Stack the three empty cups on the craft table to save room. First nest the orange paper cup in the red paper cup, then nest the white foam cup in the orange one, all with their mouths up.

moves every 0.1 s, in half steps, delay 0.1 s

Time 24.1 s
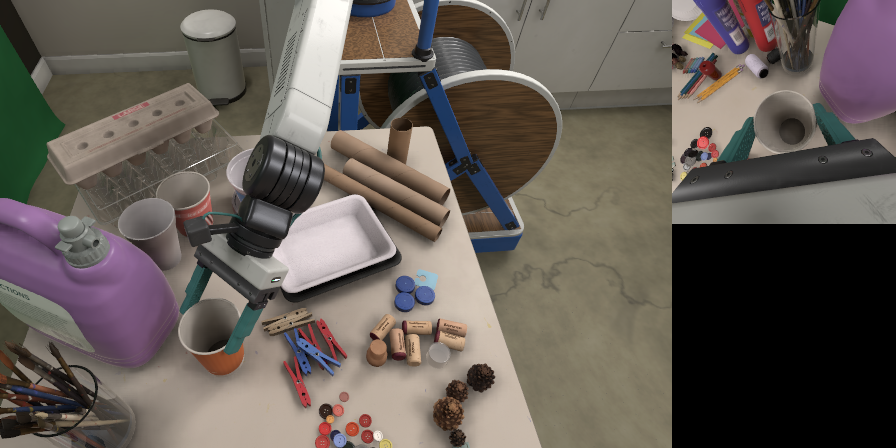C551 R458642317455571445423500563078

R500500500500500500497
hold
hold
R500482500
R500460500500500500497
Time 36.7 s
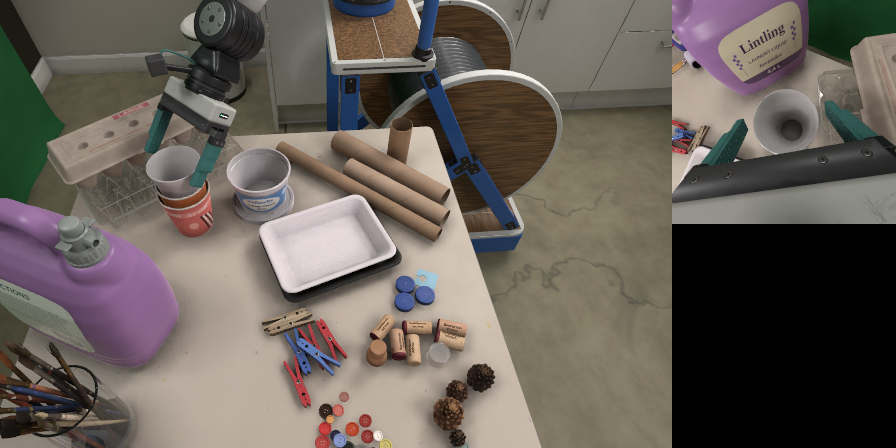C551 R435628383455572448424500565108

R510440510
R518428519
R527426534
R534430542
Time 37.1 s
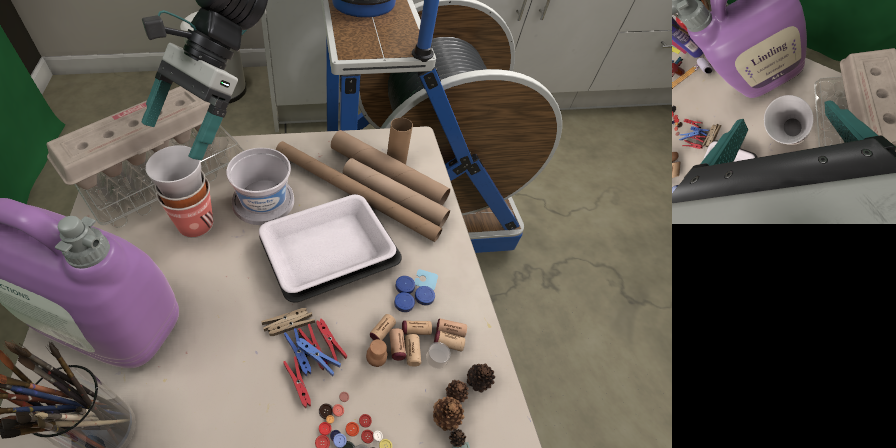C551 R439614387455572448424500565108

R536438542
R531452537
R525466528
R515480517
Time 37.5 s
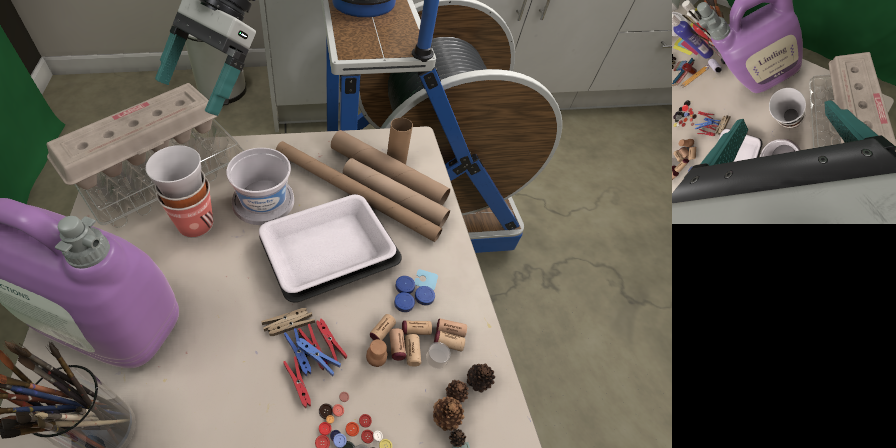C551 R446603395455572447424500565108

hold
R500500502
hold
hold
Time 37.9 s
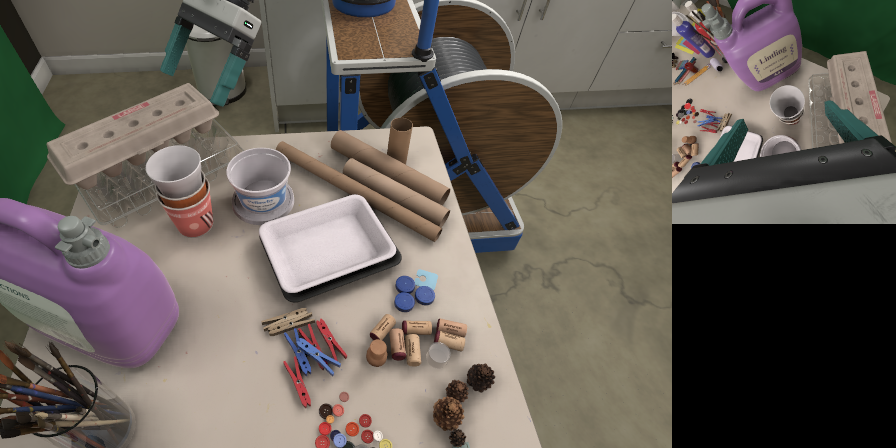C551 R446602396455572448424500565108

hold
hold
hold
hold
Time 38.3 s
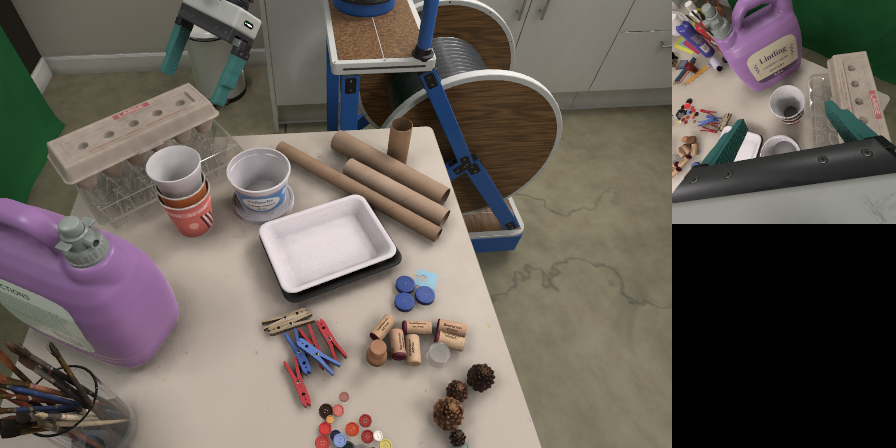C551 R446602396455572448424500565108

hold
hold
hold
hold
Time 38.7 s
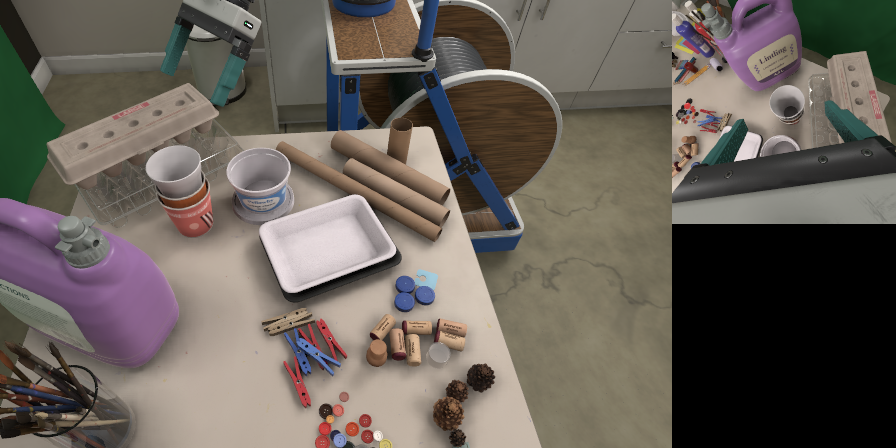C551 R446602396455572448424500565108

done
